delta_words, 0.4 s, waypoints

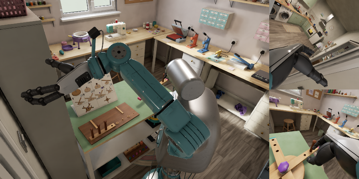R 330 895 1412, -39 91 14, 28 -3 96, 18, tips 15 23 124, 15 70 125, 6 43 74. L -247 253 374, -97 7 21, 18 -34 92, 96, tips 15 12 123, 21 -106 124, 4 -106 125. Base. Camera 1120, 2 60 80, 100 -3 0

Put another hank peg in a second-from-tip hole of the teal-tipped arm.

R left 111 up 11 near 102 tipnear 1 ccw 22 open 1t500500500i500500500m500500500 L right 0 B500500500
